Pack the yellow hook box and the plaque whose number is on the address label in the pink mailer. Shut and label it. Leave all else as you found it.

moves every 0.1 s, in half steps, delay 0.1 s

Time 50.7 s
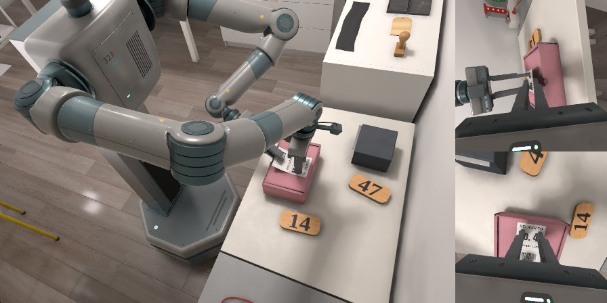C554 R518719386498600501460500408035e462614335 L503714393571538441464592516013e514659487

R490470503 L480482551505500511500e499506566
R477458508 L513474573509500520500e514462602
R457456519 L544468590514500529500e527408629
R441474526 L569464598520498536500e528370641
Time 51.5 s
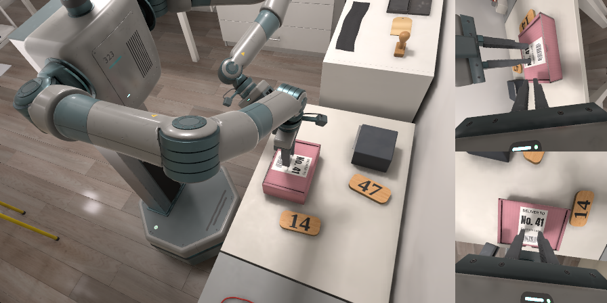C554 R509713390498600500460499408035e461607333 L511707414561560448444579526013e517638516

R490532501 L591438563535480532500
R496522499498500492500e503508505 L581442556534480528500
R498512499493500481500e505486511 L568448546531482523500
R496506499490500478500 L548460533523488517500
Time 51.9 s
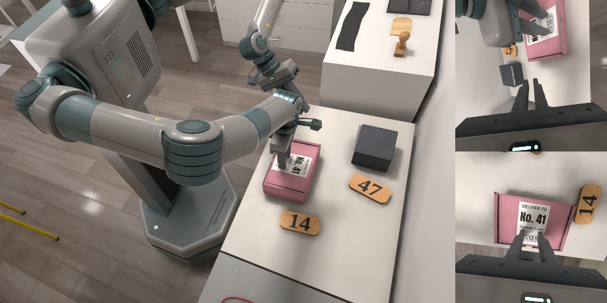C554 R506719392498600500460499408034e461610333 L529697426551580469427559533013e517615524

R496504499492500484500 L526476520
hold
L503496503502498501500
R496506501500498500500 L500498500
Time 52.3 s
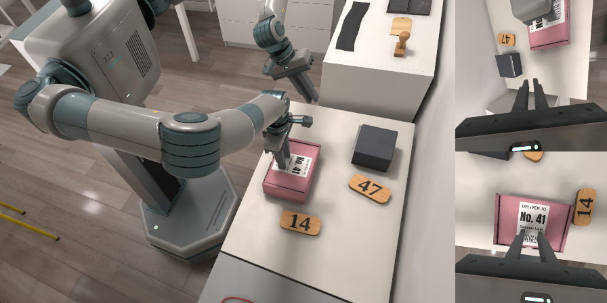C554 R506719392508600496460500408035e461606334 L535692431546586479421551534013e517607524

hold
hold
R496480499 L498498499500500500540
R495450497 L498498499500500500540
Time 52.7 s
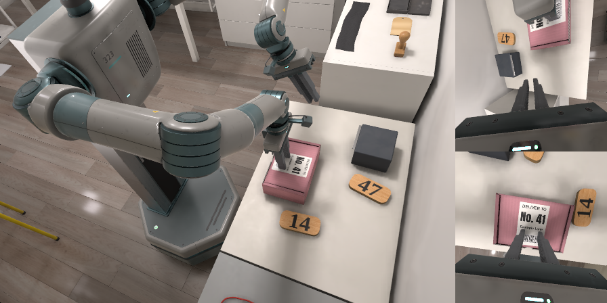C554 R506719392509600496460500408035e461606334 L535692431546586480421550534013e517607524

R492414486 L498498499500500500540
R485392467 L496496499500500500516
R474394439e450426443
R465406414
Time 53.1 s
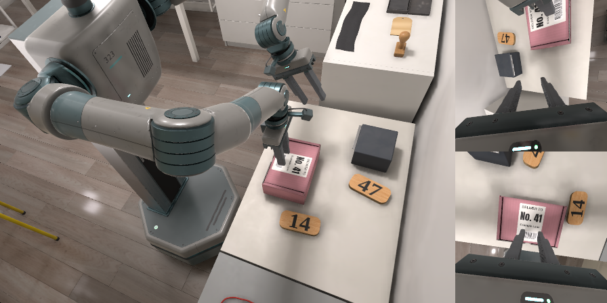C554 R506709390509600496461500408035e458599331 L535692431546587480420550534053e517607524

R459420397 L498498499
R457426389
R456428387
R457430391
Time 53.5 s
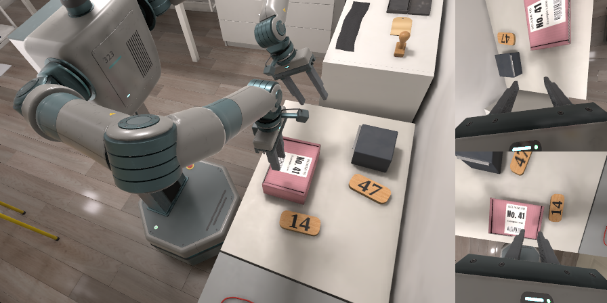C554 R500695375509600496461500408035e447589318 L535692431546587480420550534070e517607524

R461440407e422468438
R469454428
R480470456
hold
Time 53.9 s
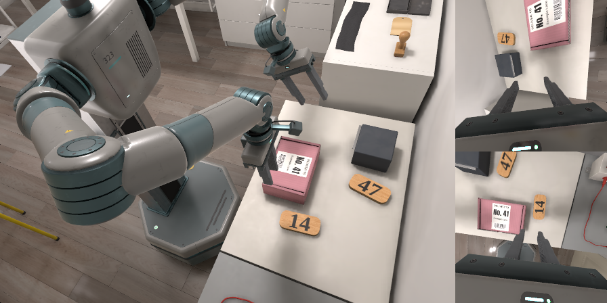C554 R494685359509600496461500408035e433583306 L535692431546587480420550534070e517607524

hold
R498498499
hold
hold
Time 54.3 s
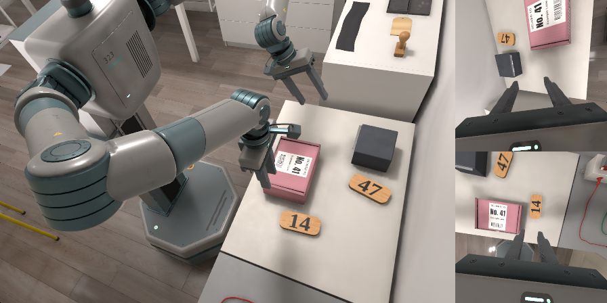C554 R493683356509600496461500408035e431582305 L535692431546587480420550534070e517607524

hold
hold
hold
hold
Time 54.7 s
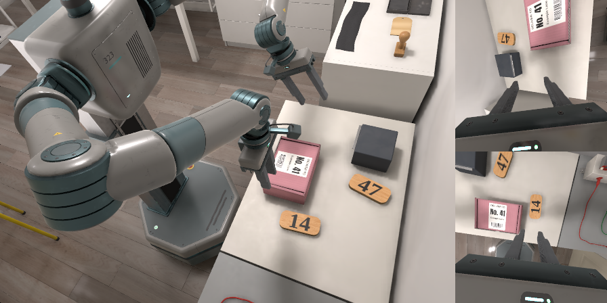C554 R493683356508600496461500408035e431582305 L535692431546587480420550534070e517607524

hold
hold
hold
hold
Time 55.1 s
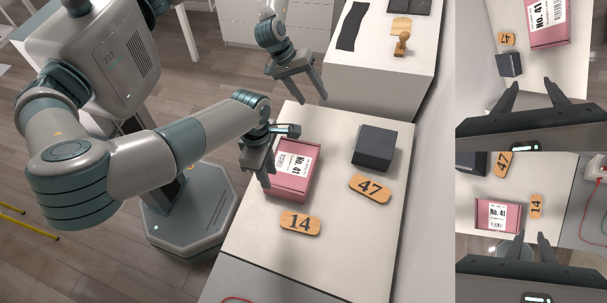C554 R493683356508600496461500408035e431582305 L535692431546587480420550534070e517607524

done
